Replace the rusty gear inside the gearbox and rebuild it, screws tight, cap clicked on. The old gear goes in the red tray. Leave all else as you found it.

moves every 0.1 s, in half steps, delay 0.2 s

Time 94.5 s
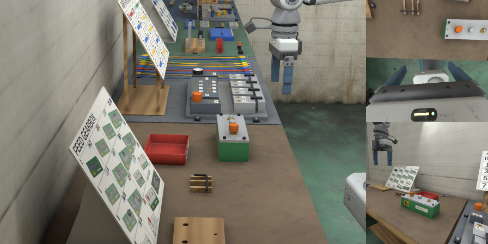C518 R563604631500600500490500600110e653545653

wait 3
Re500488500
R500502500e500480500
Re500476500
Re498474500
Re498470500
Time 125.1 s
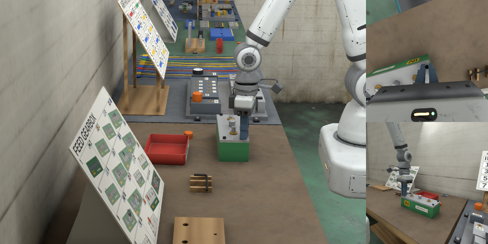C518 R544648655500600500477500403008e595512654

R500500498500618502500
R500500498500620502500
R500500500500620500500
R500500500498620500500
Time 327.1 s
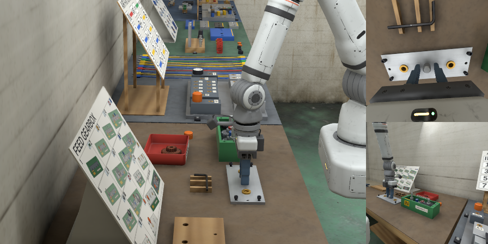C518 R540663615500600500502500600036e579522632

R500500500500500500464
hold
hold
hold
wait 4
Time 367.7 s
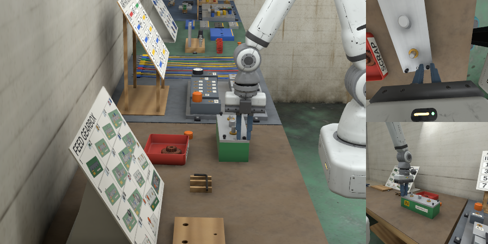C518 R544649655500600500599500514016e594512654

R500500500500380500500
R500500500500380500500
R500500500500382500500
R500500500500382500500
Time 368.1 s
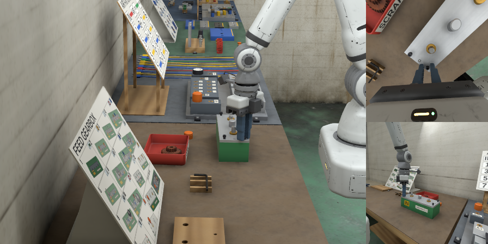C518 R544649655500600500551500586016e594512654

R502500500500382500500
R500500500500382500500
R500500500500380500500
R500500500502380500500
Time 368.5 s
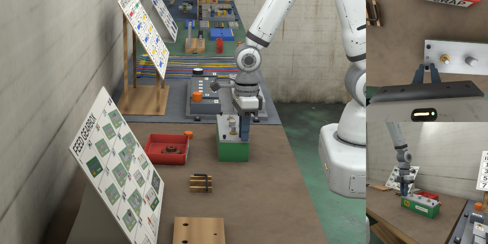C518 R544649655500600500465500594016e594512655

R500500500502382500500
R500500500500382500500
R500500500500382500500
R500500500500382500500
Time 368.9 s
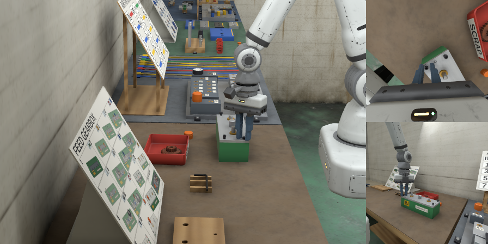C518 R544649655500600500405500531016e594512654

R500500500500380500500
R500500502500380500500
R500500500500382500500
R500500500500382500500
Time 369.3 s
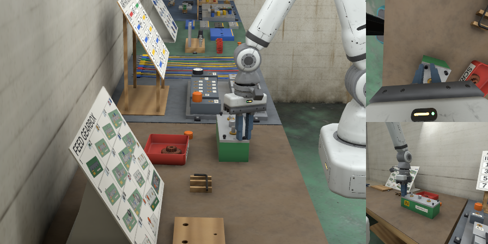C518 R544649655500600500417500444016e594512654

R500500500500398500484
R500500500500480500500
R500500500500570500500
R500500500500612500500
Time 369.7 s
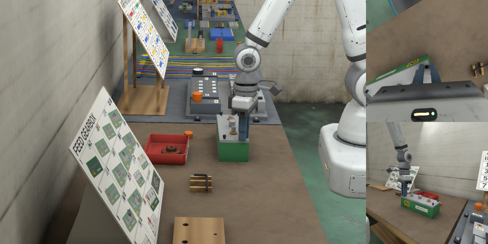C518 R544649655500600500461500408011e594512654

R500500498500620502500
R498500498500620502500
R498500498500620500500
R498500498500620500500
